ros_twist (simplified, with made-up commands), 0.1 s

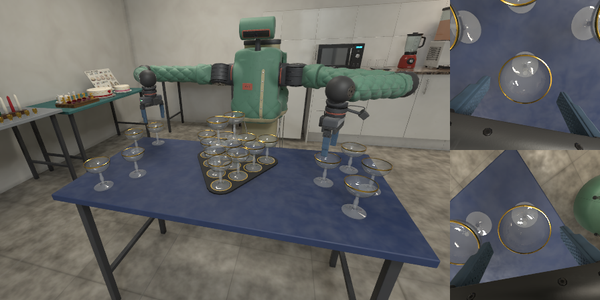R 545 -486 870, 0 0 -100, -93 37 0, 102. L 759 382 870, 0 0 -100, 93 -37 0, 102. Base. Camera 1589 241 1220, -87 -27 -42, -28 96 -3

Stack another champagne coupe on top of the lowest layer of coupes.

right_twist: {linear: {x: 0.001, y: 0.001, z: -0.005}, angular: {x: 0.00, y: 0.00, z: 0.00}}
right_gripper: {position: 0.102}
left_twist: {linear: {x: -0.005, y: 0.005, z: -0.004}, angular: {x: 0.00, y: 0.00, z: 0.00}}
left_gripper: {position: 0.102}
cmd_vel: {linear: {x: 0.000, y: 0.000}, angular: {z: 0.00}}
